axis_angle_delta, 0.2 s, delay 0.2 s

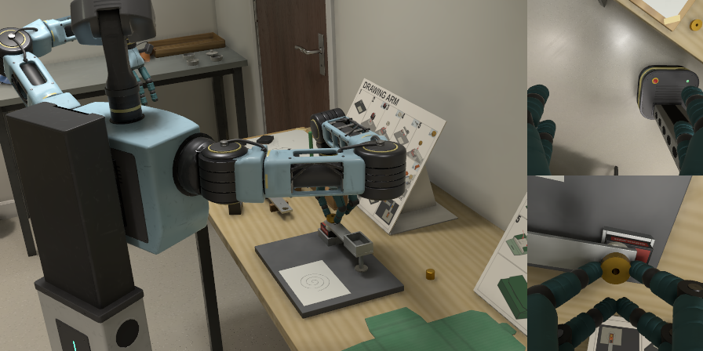R 442 -218 86, 8 -2 -100, 33 94 0, 20, tips 18 -18 131, 19 19 131, -19 7 127, -19 -5 127. L 406 427 290, 0 0 -100, 0 -100 0, 112, tips 19 66 131, 19 -66 131, -19 -66 131, -19 66 131. Base. Camera -742 -1055 830, 68 61 -40, 64 -76 -8

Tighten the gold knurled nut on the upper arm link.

right position: -1.3 -1.2 -0.1; rotation: 0.00 0.00 -1.00 57.4; gripper: 0.5; thumb: 0.0 1.2 -0.4; index: 0.0 -1.9 -0.7; middle: 0.0 -0.5 -0.2; ring: 0.0 0.5 -0.2
left position: 0.0 0.0 0.0; rotation: 0.63 -0.78 0.05 0.1
base: 0.0 0.0 0.0
